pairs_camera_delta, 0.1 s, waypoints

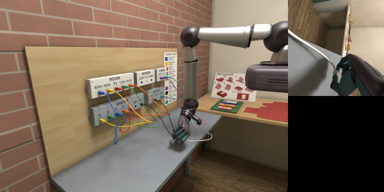R 144 225 823, -71 71 3, 18 22 -96, 3, tips 19 34 106, 18 59 109, 7 45 63, -10 42 56, -22 42 51. Base. Camera 1278, -4 -97 -24

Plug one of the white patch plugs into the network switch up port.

position x=+31 y=-56 z=+4 rotation rx=+0.7 ry=+14.6 rz=+3.4 grip=-3 thumb thumb_x=+2 thumb_y=+25 thumb_z=-17 index index_x=+6 index_y=-27 index_z=-23 middle middle_x=+0 middle_y=-1 middle_z=+0 ring ring_x=+1 ring_y=-1 ring_z=+1 little little_x=+0 little_y=+0 little_z=+0 | base forward=+0 left=+1 turn_left=+0.0
